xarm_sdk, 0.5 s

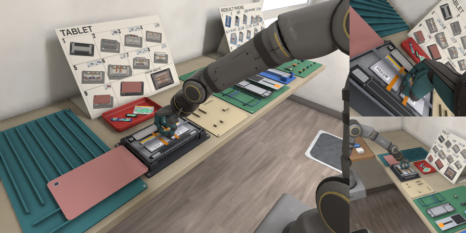R 508 -2 877, -4 2 -100, 100 1 -4, 0, tips 15 31 90, 16 46 91, 6 36 59. Base. Camera 123 352 1303, 58 -59 -57, -69 -72 4
arm.set_servo_cartesian([507.7, -1.7, 876.6, -177.5, -1.1, 90.3])
arm.set_gripper_position(0)
arm.move_thumb(15.0, 31.0, 89.9)
arm.move_index(16.0, 45.6, 91.1)
arm.move_middle(5.6, 36.3, 59.2)
base.move(0.0, 0.0, 0.0)

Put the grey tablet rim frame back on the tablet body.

arm.set_servo_cartesian([507.8, -1.3, 874.9, -177.2, -1.4, 90.2])
arm.set_gripper_position(22)
arm.move_thumb(15.1, 27.3, 90.0)
arm.move_index(16.0, 48.1, 91.0)
arm.move_middle(5.5, 36.3, 60.0)
